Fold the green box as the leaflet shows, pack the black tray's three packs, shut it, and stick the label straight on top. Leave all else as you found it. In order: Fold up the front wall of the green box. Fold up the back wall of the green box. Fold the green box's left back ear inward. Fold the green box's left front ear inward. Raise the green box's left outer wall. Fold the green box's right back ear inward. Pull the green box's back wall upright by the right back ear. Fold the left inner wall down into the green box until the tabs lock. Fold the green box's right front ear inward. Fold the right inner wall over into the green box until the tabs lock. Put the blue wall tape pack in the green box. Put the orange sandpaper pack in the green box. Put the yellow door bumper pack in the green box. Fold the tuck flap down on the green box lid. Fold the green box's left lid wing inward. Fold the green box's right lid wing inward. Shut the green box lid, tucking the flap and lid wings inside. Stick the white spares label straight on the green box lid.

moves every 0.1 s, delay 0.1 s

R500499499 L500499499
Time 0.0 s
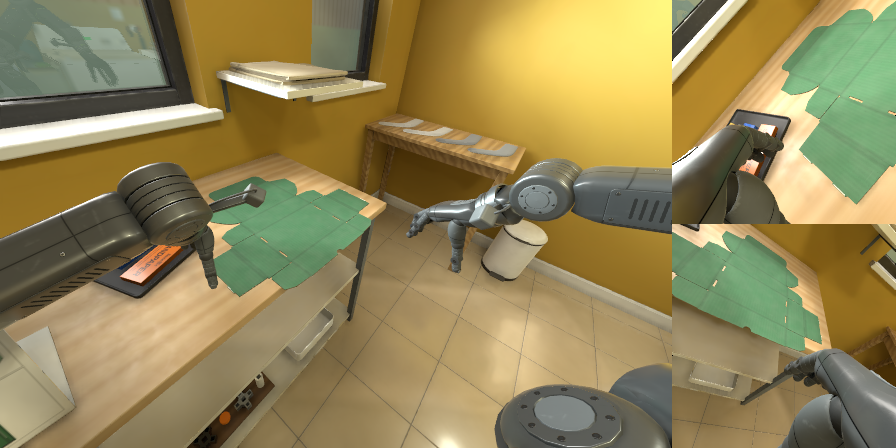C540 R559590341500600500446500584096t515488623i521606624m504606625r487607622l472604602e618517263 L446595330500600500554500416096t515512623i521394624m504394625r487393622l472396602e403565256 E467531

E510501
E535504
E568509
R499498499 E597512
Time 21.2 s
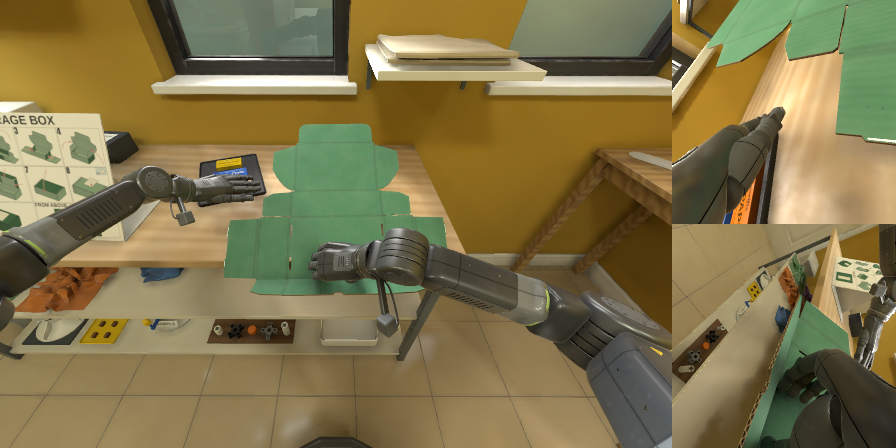C546 R501623329503587550400500507050t515514624i521579625m504580625r488580622l472582609e596594283 L428620385499594534425522438027t555396575i526359600m505349606r482355597l461380588e387569280 E500535

L542519517
L542516517
L543509518
R501500501500500499500 L545504518
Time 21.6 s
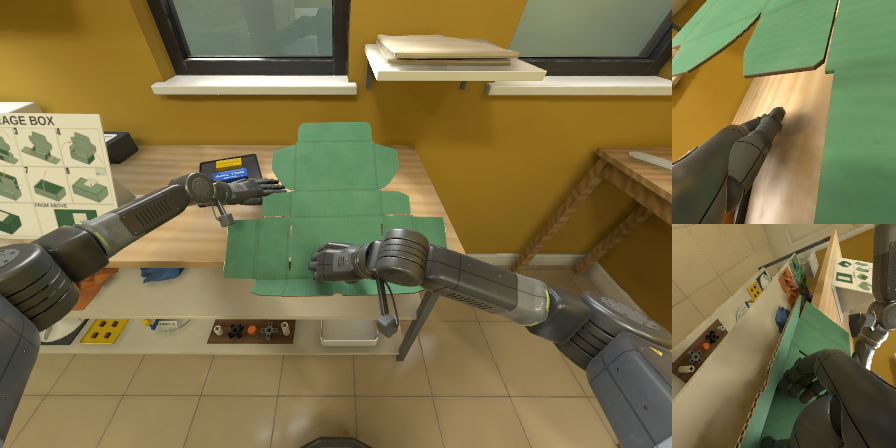C546 R501623329503587550400500507051t515514624i521580626m504580625r488580622l472582609e596594282 L447629393500594534425522438027t555396575i526359600m505349606r482355597l461380588e403573291 E500535

R501496503500498499500 L544499517
R501490506500497499500 L541498515
R501482513501495500500 L530498511
R502477519502494500500i500500499m500499499 L519499507
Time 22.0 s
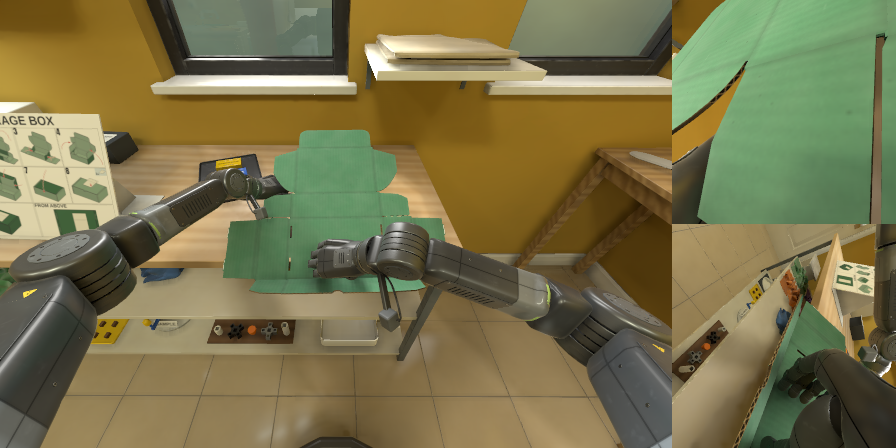C546 R501619332502587550400501503051t515514624i521580626m504581626r488580622l472582609e596591284 L462629399500594534425522438027t555396575i526359600m505349606r482355597l461380588e417574297 E500535

R507480522504496500500 L507498502
R513484522504498500500
R522491521504500500500 L500498498
R527494520504500500500e516491493
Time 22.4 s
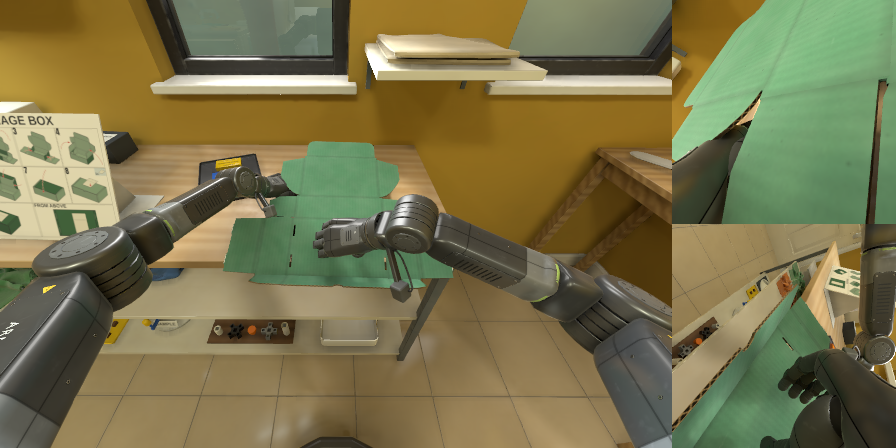C546 R506613341500584554400501499051t515514624i521580625m504580625r488580622l472582609e598586284 L464629400500594534425522438027t555396575i526359600m505349606r482355597l461380588e419574298 E500535

R526500518
R521504514502500500500 L500497497
R514511509 L500497495500501500500e497495500
R507515505501500500500 L499494494e495493500
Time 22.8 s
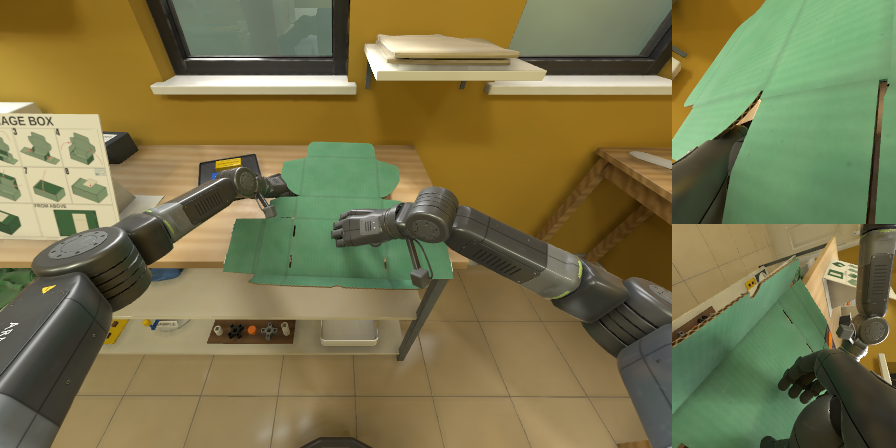C546 R515615347500582557400501499051t515514624i521580625m504580625r488580622l472582609e603585281 L464629399500594534424522438027t555396575i526359600m505349606r482355597l461380588e418574298 E500535

R503516502501500500500 L500485496
R503517501i500499501 L500474497
R503515501 L501460492
R503514501 L501453484
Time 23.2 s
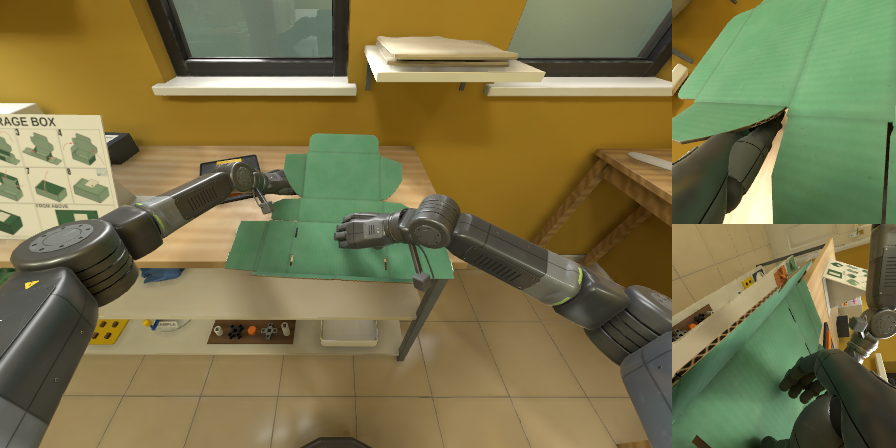C545 R515618349498581558400498498051t515514624i519580625m504580625r488580622l472582609e604587281 L464620398500594534424522439028t555396575i526359600m505349606r482355597l461380588e414568298 E500535

L502451472
Ri502500501 L502457461t501500499e463463482
L503465451
Ri503501501 L503473446t502500498
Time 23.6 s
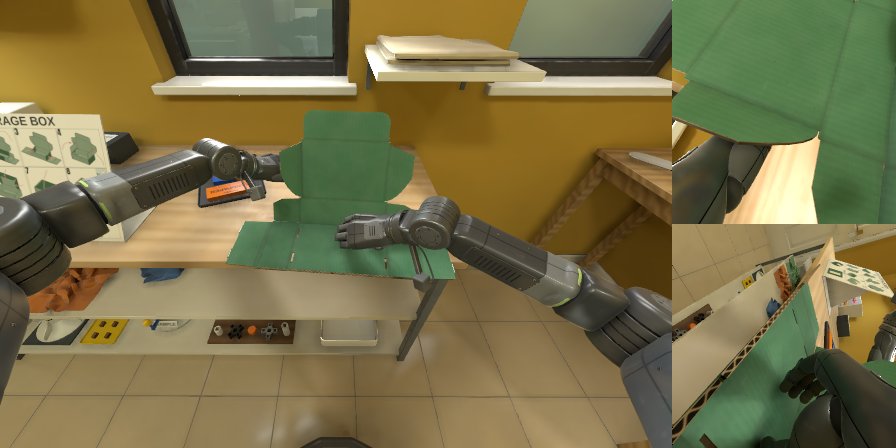C546 R515618349498581558400498498050t515514624i518579625m504580625r488580622l472582609e604587280 L464605387500594535424523439027t554396575i526359600m505349606r482355597l461380588e404558293 E500535

L503484442
Ri504501501 L502494441t502500499
Ri504500501 L503504444
L503509452t502500500e481501481
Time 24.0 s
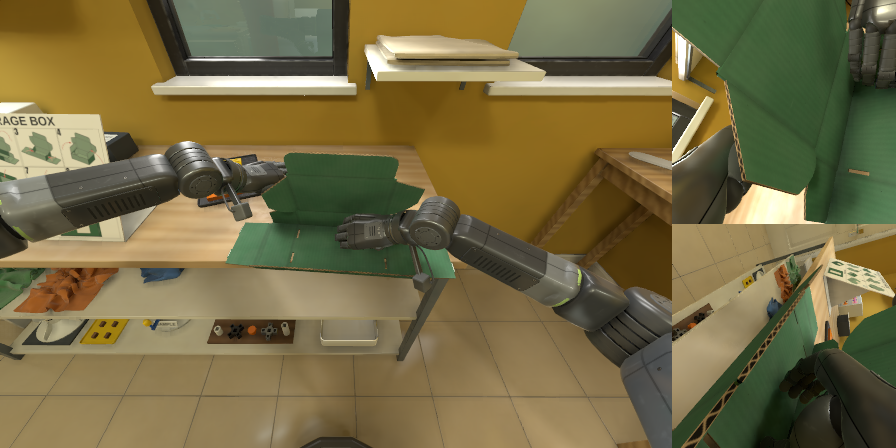C545 R516618349498581558400498499051t515514624i519580626m504580625r488580622l472582609e604587280 L465600362500594535424523439027t555396574i526359600m505349606r482355597l461380588e387551281 E500535

Ri505500500 L502508470
L501503493
L500497522t500500501
Ri505499501 L499493546t498500501
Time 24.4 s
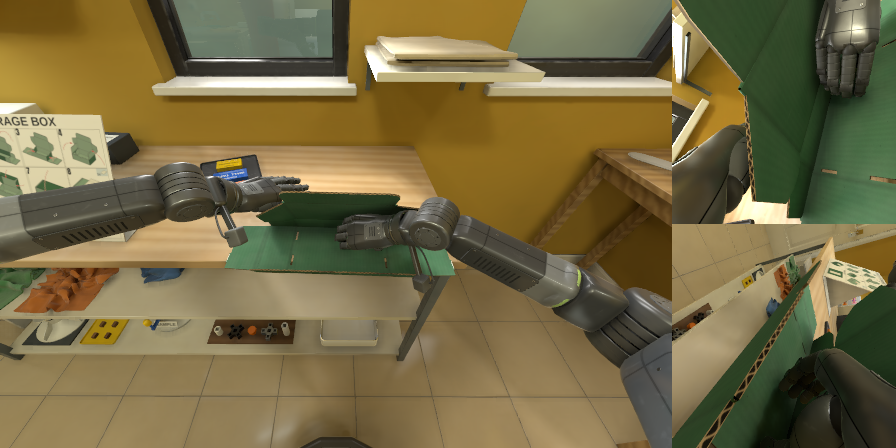C545 R515618349498581559400498498051t515514624i520580625m504580625r488580622l472582609e604588281 L465602356500594534425523438027t556395573i526359600m505349606r482355597l461380588e384551278 E500535

R501508499 L495494560t498500501
L489501560t502501500
L473507550t504501500
L457508539
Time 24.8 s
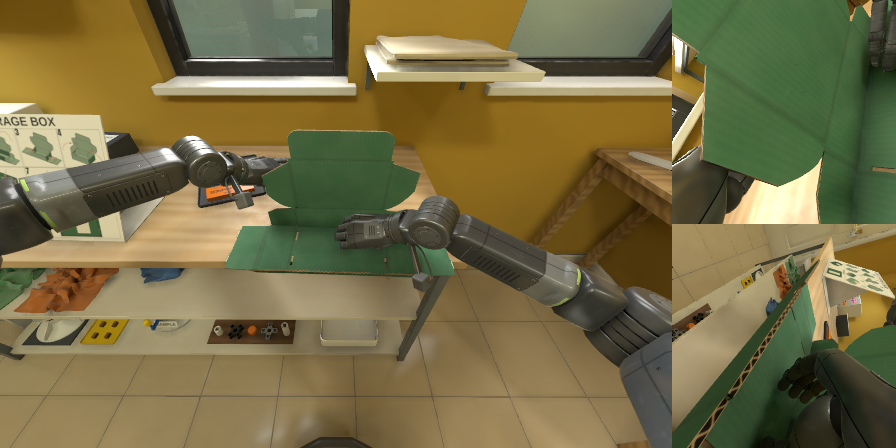C545 R515618349497581559400498498051t515514624i521580626m504580625r488580622l472582609e604587281 L462601378500594533424522439027t554396574i526359600m505349606r482355597l461380588e393552287 E500535

L442506525t502501500e494516496
L437502514500499500500t502501500e488512490
L444495503497498500500t499500500e488504491
L461490494492497499500
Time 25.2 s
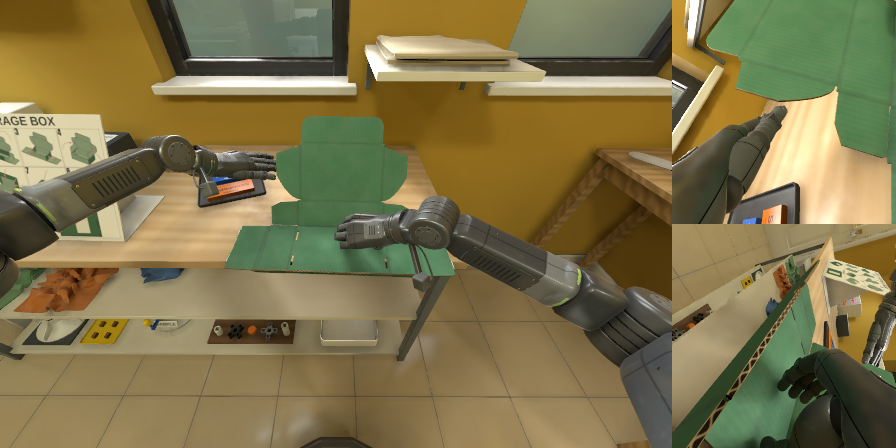C545 R515618349498581559400498499050t515514624i521579626m504580625r488580622l472582609e604587280 L437603387500595532425521437028t558397574i526359600m505349606r482355597l460379588e392558286 E500535

L489480481485494499500t498499500
L512475470478491499500
L523476469479491499500
Ri503501500 L520482477484493499500
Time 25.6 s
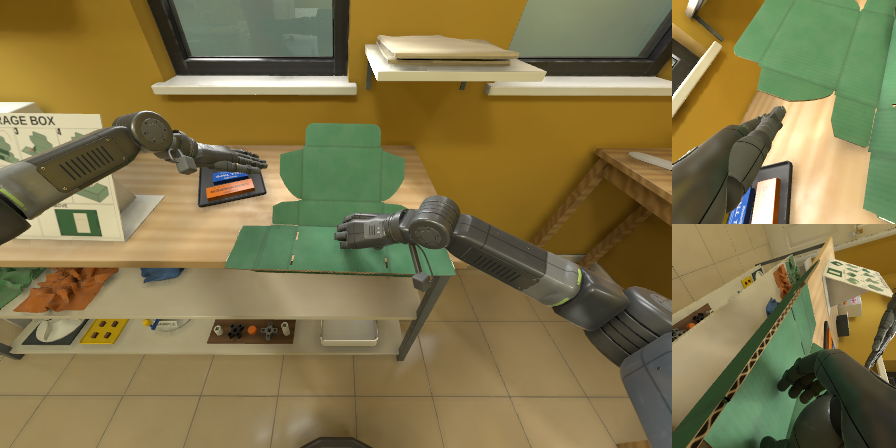C545 R515618349498581559400498499050t515514624i521579626m504580625r488580622l472582609e604587281 L437596378500599511431508428028t556396574i526359600m505349606r482355597l460379588e391553285 E500535

L511491487491496499500t501500500
L504496495496499500500
hold
hold
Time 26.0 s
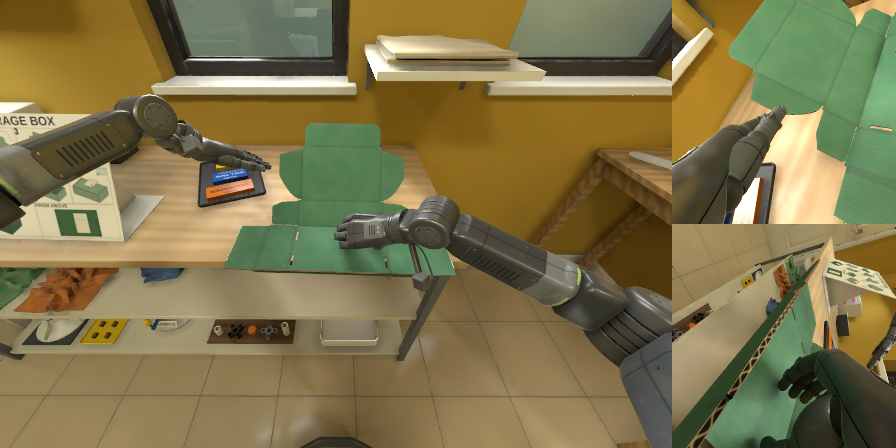C545 R515618349498581558400498499051t515514624i521580625m504580625r488580622l472582609e604587281 L440593373500600500434500425028t558397574i526359600m505349606r482355597l460379588e393548285 E500535

Lt498499500
Ri502500500 Lt501501501i500499499l500501500
Lt516516510i498507507m500502502r500502503
Lt521544528i497518515m499518512r502511511l501500500
Lt503573544i496528521m499535518r503518515l505504504
Lt462590542i496528517m499538515r504530519l508509508
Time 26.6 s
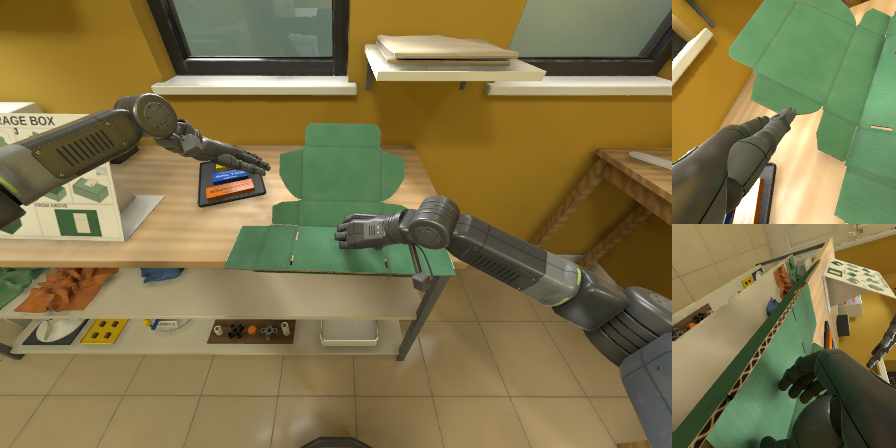C545 R515618349498581558400498499051t515514624i521580625m504580625r488580622l472582609e604587280 L440593373500600500434500425036t571411584i525365607m505354610r483358601l461382591e393548285 E500535

Ri503499501 Lt442577524m500524507r503520512l509512510
Lt454544508i499510505m500512502r502515507
Lt478523497r501510504l503505504
Lt494509498
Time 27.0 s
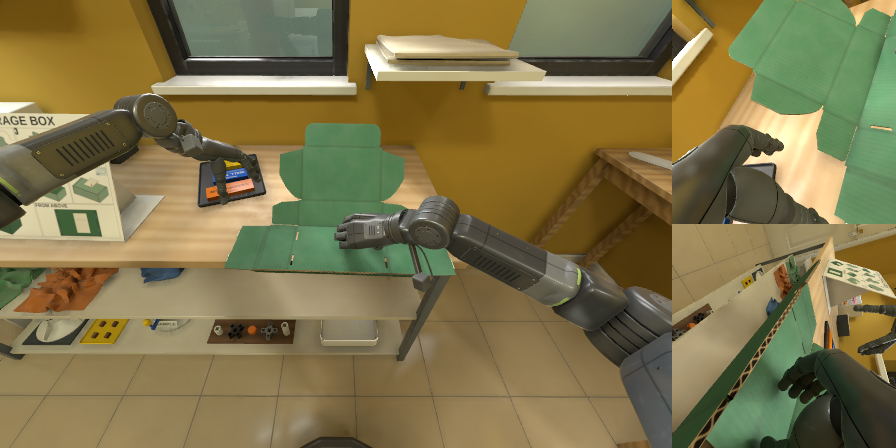C545 R515618349498581558400498499051t515514624i521580625m504580625r488580622l472582609e604587281 L440593373500600500434500425095t526503625i521395625m504391625r487385619l471394601e393548285 E500535

R500506497497501497500 Lt494505498l501501501
R496500496495501498500
R487498493491502498500
R478497490488502499500
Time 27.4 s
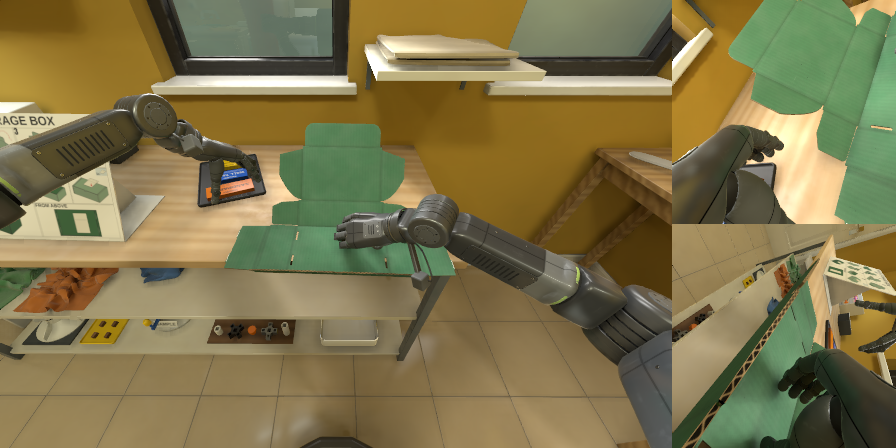C546 R515618348499583556400499500050t515514624i521579625m504580625r488580622l472582609e603587281 L440593373500600500434500425096t517512623i521394624m504393625r487393622l472396603e392548285 E500535

R471498487485503499500
R469498487484504500500i501503500
R469499487483504500500
R470499488483504501500i498502500
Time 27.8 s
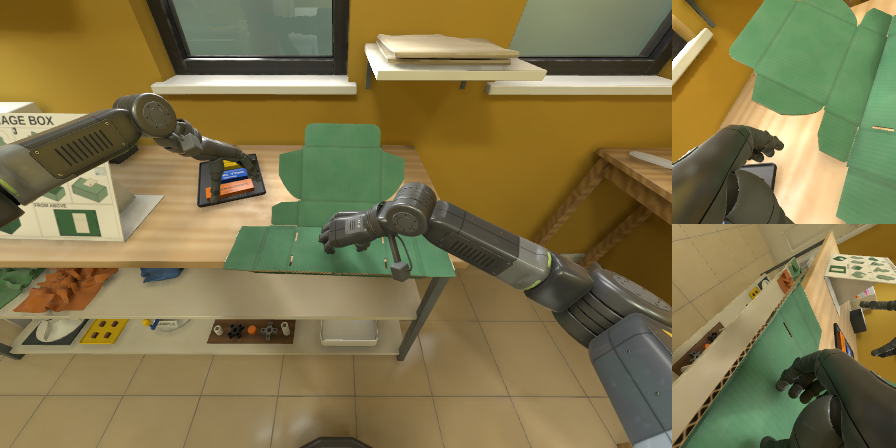C546 R505617344501592540400499504050t515514624i524579626m504580625r488580622l472582609e594586287 L440593373500600500434500425096t515512623i521394624m504393625r487393622l472396602e392548285 E500535

R469499488483504501500i499501500
R470499488483504501500i498500500
R472499487484504501500
R475499486486503501500
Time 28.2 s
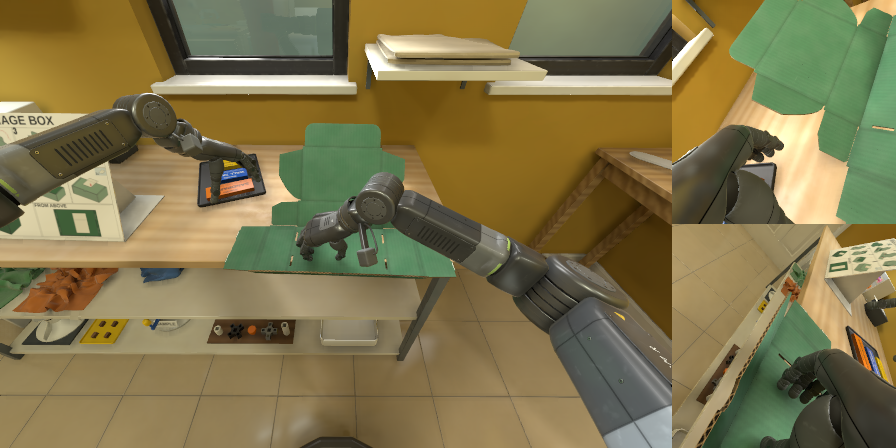C546 R491618338502599513401500510051t515514624i522580626m504580625r488580622l472582609e579585294 L440593373500600500434500425096t515512623i521394624m504393625r487393622l472396602e392548285 E500535

R482499485490500501500i499500500
R491498484493497501500e493498502
R500497491498496500500
R505495502501497500500
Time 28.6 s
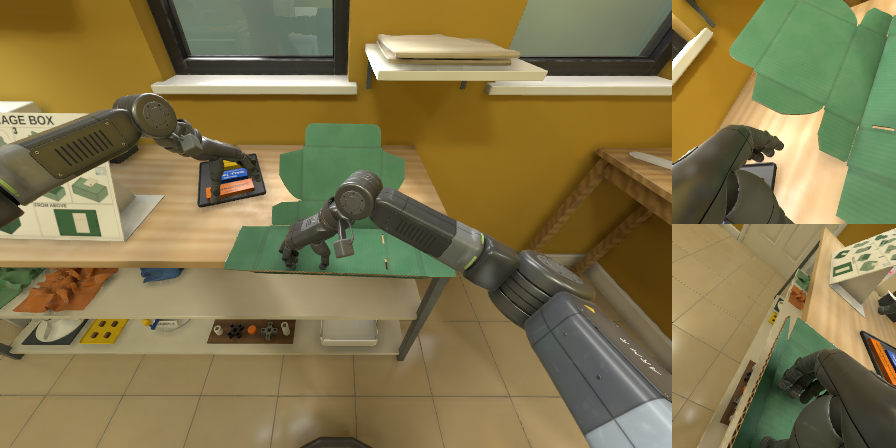C546 R485618331500600500400500509051t515514624i521580626m504580625r488580622l472582609e575585295 L440593373500600500434500425096t515512623i521394624m504393625r487393622l472396602e393548285 E500535

R512495510505498500500
R519495513510498500500
R526496513514497500500
R530498511516497500500
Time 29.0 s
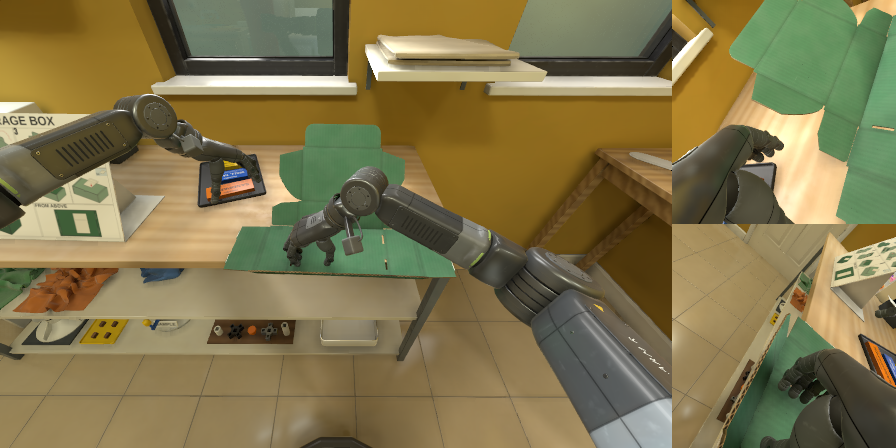C546 R489616335501600507400500506051t515514624i521580626m504580625r488580622l472582609e578584295 L440593373500600500434500425096t515512623i521394624m504393625r487393622l472396602e393548285 E500535

R532499511517498500500
R531499510517498500500 L501499499
R531499510516497500500
R531499510516497499500
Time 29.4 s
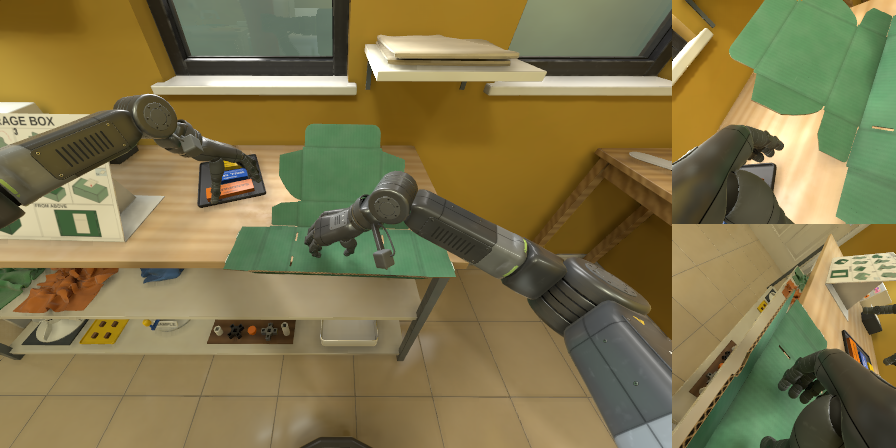C546 R502616341500595532400500502051t515514624i521580626m504580625r488580622l472582609e592585289 L440593373500600500434500425096t515512623i521394624m504393625r487393622l472396602e392548285 E500535

R531500510516498499500
R529500510516498500500
R525505508513498500500
R517509506509498500500
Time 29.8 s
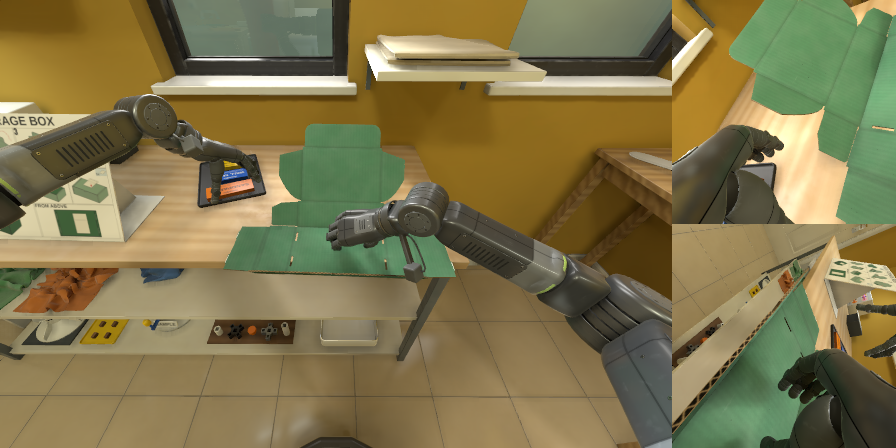C546 R514616347499585552400500499051t515514624i521580626m504580625r488580622l472582609e602587282 L440593373500600500434500425096t515512623i521394624m504393625r487393622l472396602e392548285 E500535

R509512503505499500500
R504510500
R502509499
Ri501499500
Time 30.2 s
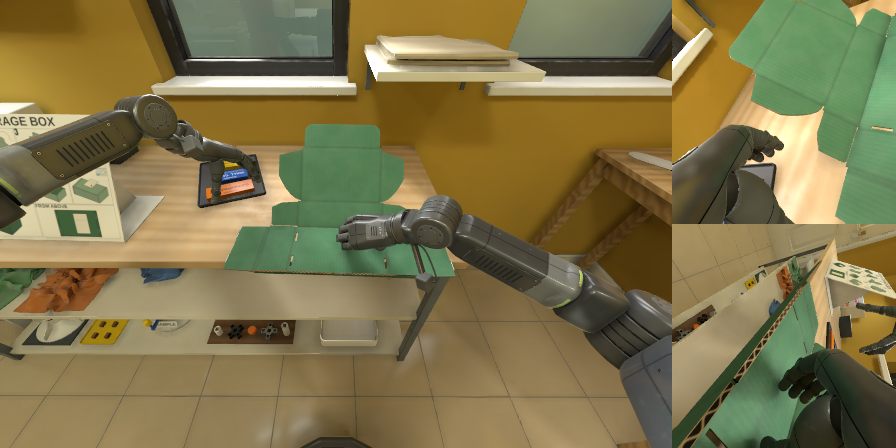C545 R517618348498582558400499498051t515514624i520581625m504580625r488580622l472582609e604588280 L440593373500600500434500425096t515512623i521394624m504393625r487393622l472396602e392548285 E500535

Ri502499500
hold
hold
R502507500
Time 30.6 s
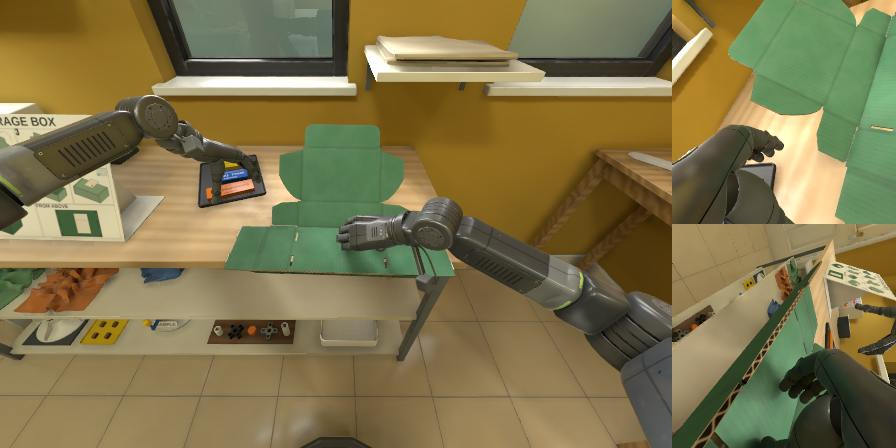C545 R516619348497581558400498497051t515514624i520580625m504580625r488580622l472582609e604589280 L440594373500600500434500425096t515512623i521394624m504393625r487393622l472396602e393548286 E500535

Ri503499501
hold
Ri504499501
hold
L502501501t500493502i500508502m500504500r500504500l500502501
L506509509500503500500t500492502i500510502m500509500r500510500l500506503
Ri504499500 L509521515500506500500i500508501m500512500r500512500l500508504
L508535512i500504500m500505500r500504500e514516512
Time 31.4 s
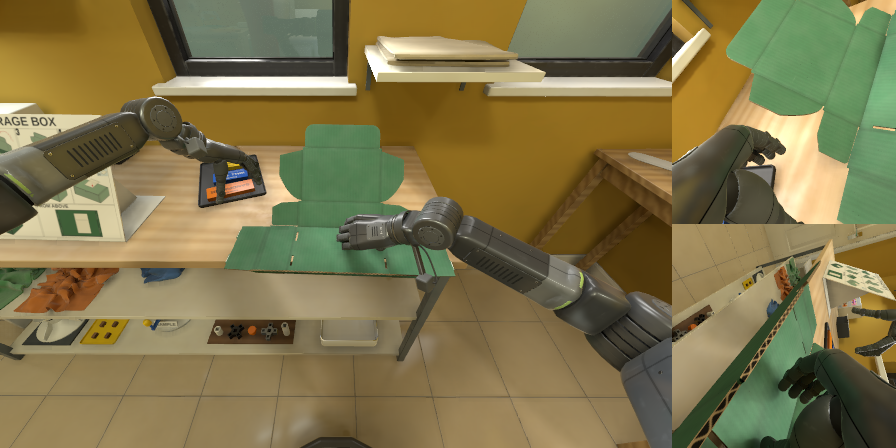C545 R516618349497581558400498497051t515514624i521580625m504580625r488580622l472582609e605589280 L442598377500600500431500427088t515505625i521403626m504401625r487402622l472401605e396551289 E500535

L506542505500502500500i500503500m500505500r500504500e506518505
Ri503499501 L508540499i500502500e503517503
L513533497i500501500m500501500e503515502
L517517492501502500500t500489502i500506501m500503500e500506500
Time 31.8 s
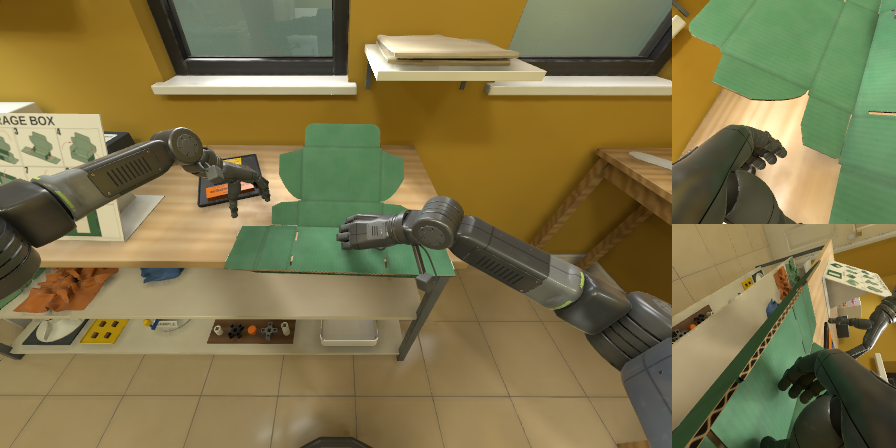C545 R516618348497581558400498498051t515514624i521580625m504580625r488580622l472582609e605589279 L445612377500600499430500429083t515503625i521406626m504406625r487405622l472404607e398556290 E500535

L516504486500505500500t500498499i500500499m500501500
L507492482500513500500i500499500
L498486480500521500500i500497499m500499500
L497486480500529500500t499500500i500501500m500501500
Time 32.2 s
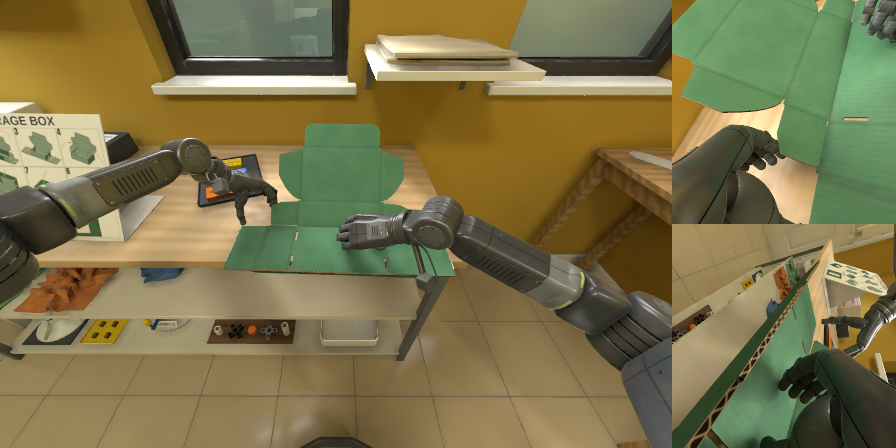C545 R516618348497581558400498498051t515514624i521580626m504580625r488580622l472582609e604589279 L448612371500600500419500441080t516501624i520405625m504407625r487405622l472404607e396558289 E500535

L503489481500534500500t499500500i501501500m500499500l501501500
L514491481500536500500
L522494480500534500500m500499500l501501501e518500512
L529496479499526500500l500499500
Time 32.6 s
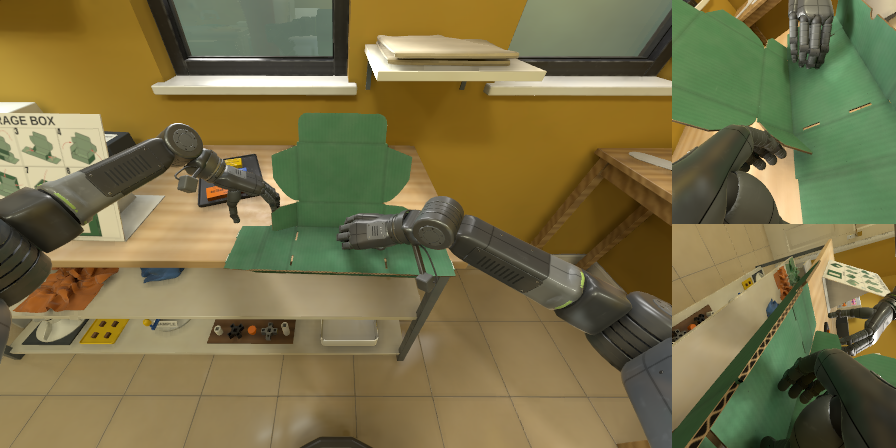C545 R516618348497581558400498498051t515514624i521580625m504580625r488580622l472582609e605589279 L452609364500600500401500483079t515500625i521407625m504406625r487405622l473405607e400560291 E500535

L531498480500518500500
L533503483500510500500
L533506488
L533510497
